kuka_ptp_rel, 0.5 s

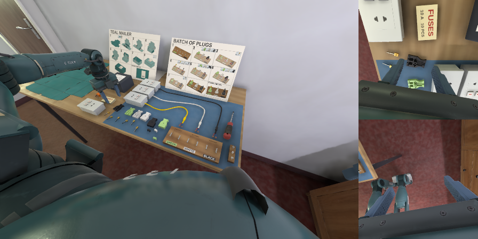R joints -6 111 12 126 110 -82 38, 329 -350 201, 0 0 -100, 0 -100 0, 110. L joints 103 73 -118 70 -81 77 -108, 443 569 69, -1 0 -100, 98 -22 -1, 62. Torso joints 356. Base. Head 23 49. Camera 101 31 481, 61 26 -75, 39 -92 0

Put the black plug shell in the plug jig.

R: PTP_REL {A1 -0.08, A2 0.07, A3 0.07, A4 0.00, A5 0.04, A6 0.04, A7 0.03}
L: PTP_REL {A1 -0.98, A2 0.13, A3 -0.15, A4 0.56, A5 0.00, A6 -1.20, A7 0.40}
